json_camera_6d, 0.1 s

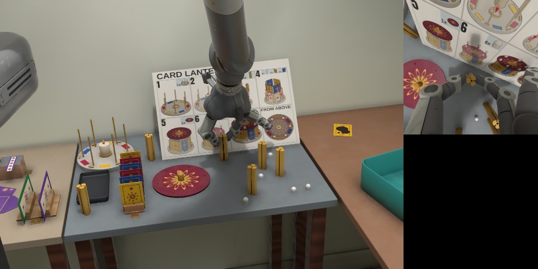R 55 6 1312, -4 67 75, 87 -34 36, 15, tips 0 -21 176, 30 119 162, 0 18 177, -30 123 158. Camera 688, -6 -88 -46
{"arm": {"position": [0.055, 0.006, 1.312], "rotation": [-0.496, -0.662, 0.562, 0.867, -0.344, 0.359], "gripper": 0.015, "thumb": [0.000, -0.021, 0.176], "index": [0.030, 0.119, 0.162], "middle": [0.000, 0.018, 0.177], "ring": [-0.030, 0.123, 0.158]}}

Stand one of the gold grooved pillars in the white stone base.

{"arm": {"position": [0.055, 0.005, 1.312], "rotation": [-0.496, -0.662, 0.562, 0.867, -0.344, 0.359], "gripper": 0.000, "thumb": [0.000, -0.009, 0.171], "index": [0.030, 0.113, 0.167], "middle": [0.000, 0.000, 0.170], "ring": [-0.030, 0.115, 0.164]}}
